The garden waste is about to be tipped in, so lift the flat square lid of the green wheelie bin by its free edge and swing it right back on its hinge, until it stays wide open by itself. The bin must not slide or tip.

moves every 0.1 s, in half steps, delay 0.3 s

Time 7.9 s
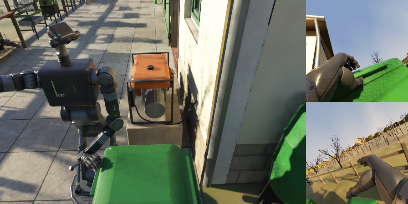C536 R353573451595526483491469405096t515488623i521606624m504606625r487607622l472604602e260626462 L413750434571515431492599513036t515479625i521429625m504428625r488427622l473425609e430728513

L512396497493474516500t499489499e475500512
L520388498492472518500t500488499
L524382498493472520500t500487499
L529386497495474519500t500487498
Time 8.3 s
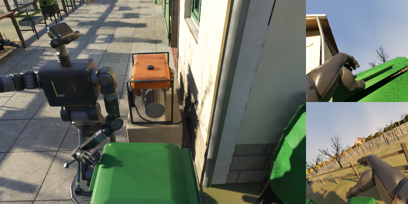C536 R353573451595526483491469405096t515488623i521606624m504606625r487607622l472604602e260626462 L414737434579518442485598510043t515486625i521428626m504428625r488427622l473425609e428728514

L536386498495476519500t500488498e485498467
L540386497496478521500t501488498e493496456
L546388499496482521500e498494445
L550388499496486521500e503490438
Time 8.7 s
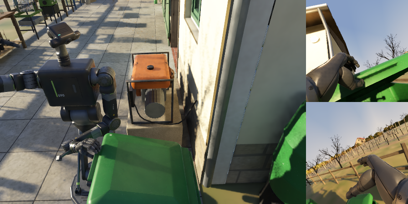C536 R353573451595526483491469405096t515488623i521606624m504606625r487607622l472604602e260626462 L418714435586528457470595502039t514482625i521428626m504428625r488427622l473425609e424728513

L555394498497490518500e506488434
L559396498498490517500e507482429
L562398499498492517500t502492499e501478430
L567400500497494518500t503493499e506472423
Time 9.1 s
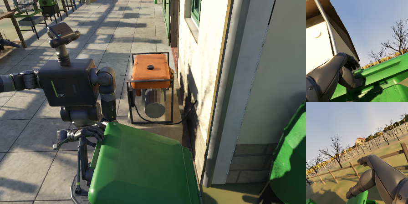C536 R353573451595526483491469405096t515488623i521606624m504606625r487607622l472604602e260626462 L427692435586540468456590495035t514478624i521428626m504428625r488427622l473425609e423727503

L572406500496496516500e507468422
L576406500496496516500t503494499e505462418
L579410500496496514500t504495499e503458422
L582414501496498514500e507452422
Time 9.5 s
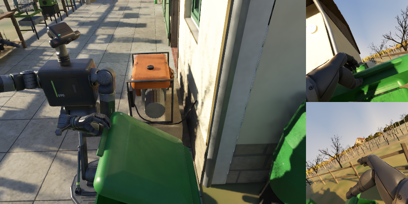C536 R353573451595526483491469405096t515488623i521606624m504606625r487607622l472604602e260626462 L439672434581551472445583492034t513476624i521428626m504428625r488427622l473425609e423723488

L586418501495500512500t504496499e515446422
L589422501494500513500e521440425
L593426501494502513500e535436429
L596428502493502511500t503496500e552430435
